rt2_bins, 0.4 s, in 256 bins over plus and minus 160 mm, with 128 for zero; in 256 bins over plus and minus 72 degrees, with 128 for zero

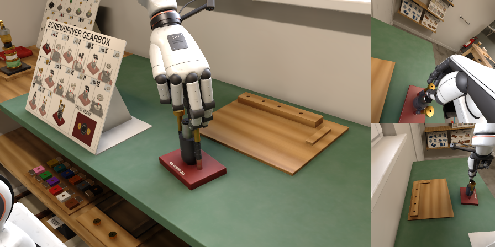R 511 -74 152, 0 -2 -100, -46 -89 1, 15, tips 20 48 177, 34 84 178, 8 85 178, -14 61 79, -31 59 72. Base. Camera -20 -633 566, 58 65 -49, 71 -70 -8

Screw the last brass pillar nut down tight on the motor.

0 129 127 128 128 128 58 255 128 128 128 128 128 128 128 128 128 128 128 128 128 128 128 128 128 128
